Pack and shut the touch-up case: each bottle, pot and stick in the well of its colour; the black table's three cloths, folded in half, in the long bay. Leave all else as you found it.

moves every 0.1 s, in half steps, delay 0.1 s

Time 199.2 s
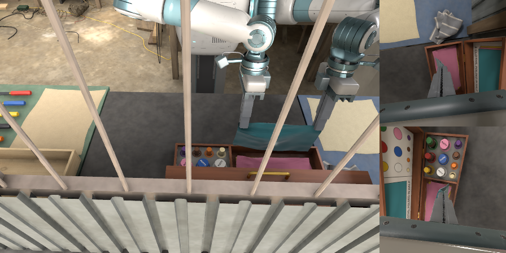C551 R540650368498597478504523597003e465578424 L594650365498597477496477403002e655596440

R516510389484500501500 L519508393486500499500
R511516404486500501500 L514514408486500501500
R504524424486500501500 L507522430488500500500
R500528443488500500500 L502526447488500500500
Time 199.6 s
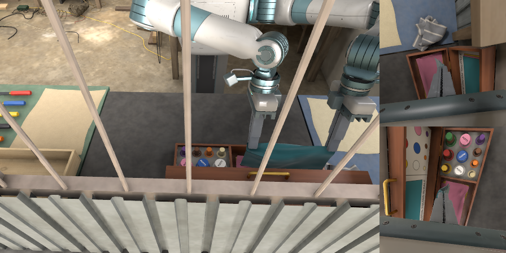C551 R544651351498596471504529596003e475585421 L598651348498596471496471404002e650598435

R497526462 L500524465490500500500
R496520478 L498518478
R496512489496500501500 L498512490
hold
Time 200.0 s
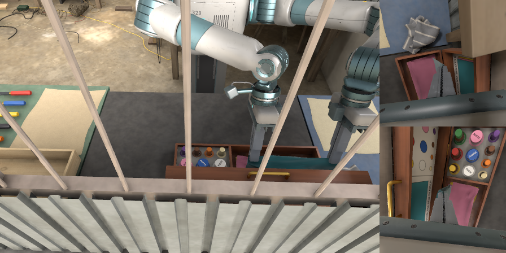C551 R544656345498594467504533594003e477589420 L598655342498594467496467406002e649601433

hold
hold
hold
hold
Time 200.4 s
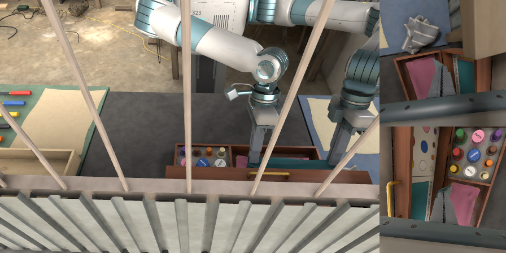C551 R544656344498594466504534594003e477589420 L598656342498594467496467406002e649602433

hold
R494498503 L494496503
R493498505
hold
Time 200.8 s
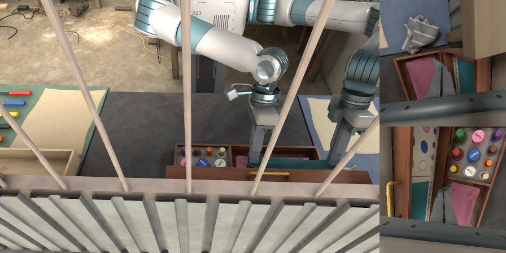C551 R544656344498594466504534594003e477589419 L598656342498594467496467406002e649602433

R494498503
hold
hold
hold
hold
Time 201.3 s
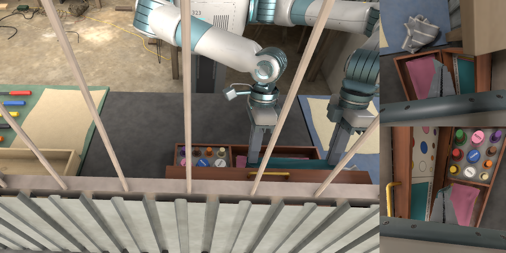C551 R543656345498594466504534594003e477589419 L597656342498594467496467406002e649602433

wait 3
R496498503
hold
R496500501 L498500500
R496504499 L498504498
R497512494 L497510494
R496518491 L498518490
R497524486498500498500 L497524484498500498500
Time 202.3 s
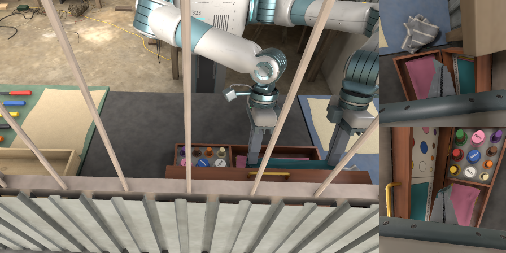C551 R543657344498594466504534594003e477590419 L597657342498594467496467406002e649602433

R497530482 L499530482
R495532485 L497534484
R496534489 L498536488
R496532503 L498532502
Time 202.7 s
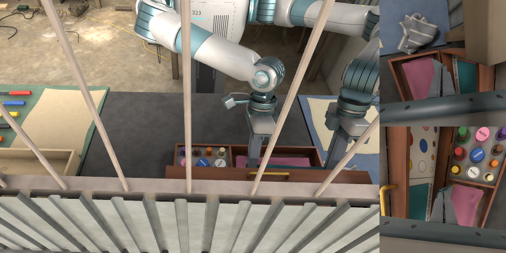C551 R543662342498594466504534594003e477593418 L597661339498594466496466406002e648604431

R497530519e495508497 L499530518
R498526531500500500500e490500500 L500526531e518506511
R499524539 L501524536e519508513
R499524539502500500500 L501522538502500500500e519510513
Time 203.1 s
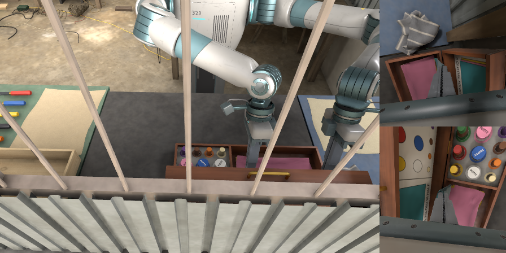C551 R543667343498594466504535594003e476594418 L597667340499594466496466406002e649607432

R499526539504500499500 L501526538e516514509
R499528537 L501528538e516514509
R499530537504500499500 L501530536504500499500e514512510
R499530537504500499500 L501528536
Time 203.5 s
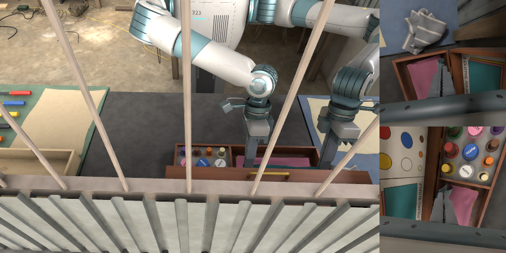C551 R543671348499594467504533594003e473593417 L597671345499594467496467406002e652608434

R499530537 L501530536504500499500
R498530535504500501500 L500530535
R498532535 L500530535504500499500
R500532535504500501500 L500530535504500499500
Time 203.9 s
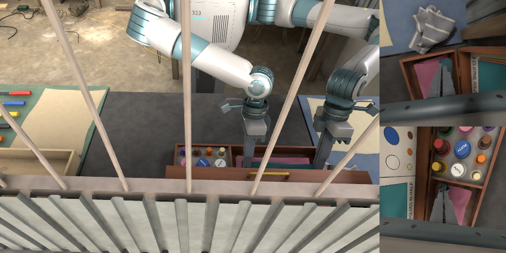C551 R543676353499595469504532595003e472594417 L598676351499595468496468405002e655609436

R500532533 L500530535
R500530533504500499500 L500532535504500501500
R498530533504500499500 L500532533504500501500
R498530535504500499500 L500532533504500499500
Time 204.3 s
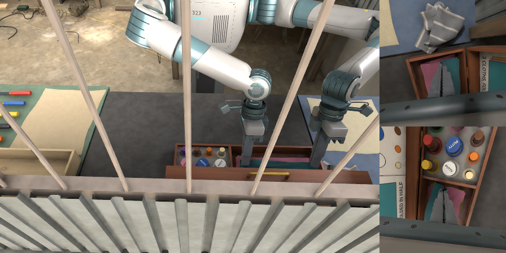C551 R544681358499595470504530595003e471595417 L598681356499595470496470405002e657612438

R498532535504500499500 L500530533504500499500
R498532535504500499500 L500530535504500499500
R500532535504500499500 L500530535504500499500
R500528533 L500528533
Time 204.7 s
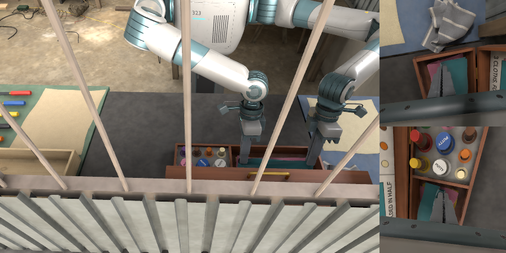C551 R544686363499596472504528596003e470597416 L598686360499596472496472404002e659614439

R500524531 L500522531
R498516525 L500516524
R497510519 L500510520
R498506513
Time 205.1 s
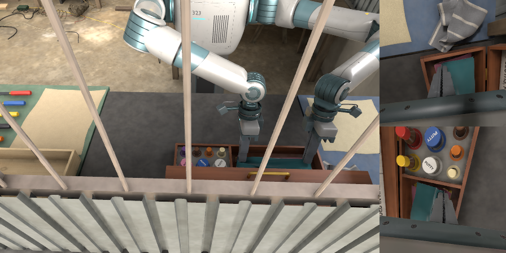C551 R544690367499596474504526596003e469598416 L598690365499596473495473404002e661616440

hold
hold
hold
hold
